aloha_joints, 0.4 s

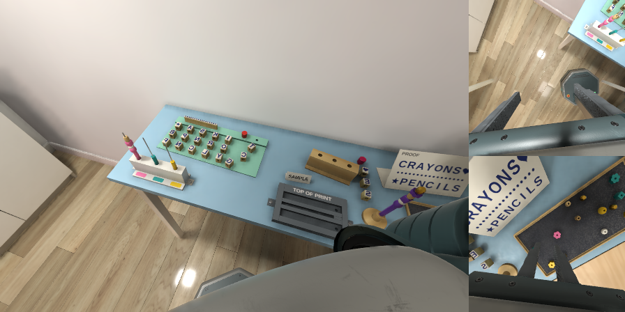R joints 96 138 -102 116 -97 85 -123, 79 -701 103, 0 1 -100, -98 -19 0, 32. L joints 118 76 -86 116 -69 115 -135, 423 457 390, 0 0 -100, 0 -100 0, 128. Torso joints 825. Base. Camera 121 -26 634, 57 -21 -80, -35 -94 0
[2.058, 1.327, -1.494, 2.023, -1.199, 2.003, -2.357, 1.00, 1.681, 2.403, -1.772, 2.017, -1.688, 1.492, -2.140, 0.25, 0.825, 0.000, 0.000, 0.000]

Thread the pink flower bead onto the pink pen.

[2.057, 1.328, -1.495, 2.024, -1.200, 2.003, -2.357, 1.00, 1.719, 2.419, -1.905, 1.906, -1.754, 1.389, -2.229, 0.25, 0.825, 0.000, 0.000, 0.000]
